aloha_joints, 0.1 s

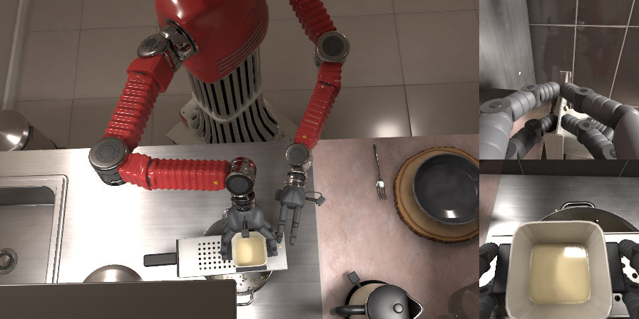R joints -64 116 75 105 63 -87 172, 585 -453 199, 46 -41 -79, -66 -75 0, 115, tips 19 -66 147, 18 65 147, -18 62 148, -18 -63 147. L joints 83 -14 -98 55 -15 -13 -77, 634 -359 147, 54 -83 -13, 7 -11 99, 0, tips 18 7 145, 18 -7 145, -18 -6 145, -18 9 146. Torso joints 436. Camera 775 -569 1524, -27 20 -94, 72 69 -6
[1.453, -0.246, -1.716, 0.952, -0.269, -0.230, -1.345, 0.00, 0.018, 0.007, 0.145, 0.018, -0.007, 0.145, -0.018, -0.006, 0.145, -0.018, 0.009, 0.146, -1.118, 2.033, 1.304, 1.835, 1.105, -1.519, 3.005, 0.92, 0.019, -0.066, 0.147, 0.018, 0.065, 0.147, -0.018, 0.062, 0.148, -0.018, -0.063, 0.147, 0.436]

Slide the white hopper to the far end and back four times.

[1.454, -0.246, -1.718, 0.953, -0.268, -0.231, -1.345, 0.22, 0.018, 0.023, 0.146, 0.018, -0.024, 0.146, -0.018, -0.023, 0.146, -0.018, 0.023, 0.146, -1.118, 2.033, 1.304, 1.834, 1.107, -1.519, 3.005, 0.92, 0.019, -0.067, 0.147, 0.018, 0.066, 0.148, -0.018, 0.062, 0.148, -0.018, -0.063, 0.148, 0.436]
